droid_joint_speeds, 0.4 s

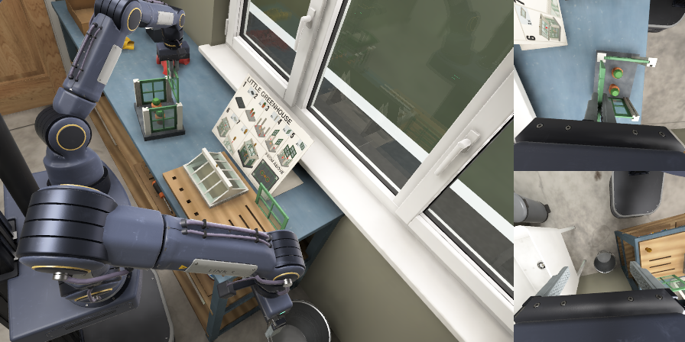R joints 2 4 -20 104 -19 66 -15, 361 -391 1106, 0 0 -100, 0 100 0, 110. L joints 17 38 -36 69 8 64 42, 456 554 1014, 1 0 -100, -100 3 -1, 5. Torso joints 589. Base. Camera 141 -576 1845, 38 53 -76, 90 -42 16

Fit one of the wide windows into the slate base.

[0.00, 0.00, 0.00, 0.00, 0.00, 0.00, 0.00, 0.00, 0.05, 0.09, 0.03, 0.05, 0.04, -0.15, -0.02, 1.00, 0.000, 0.000, 0.000, 0.000]
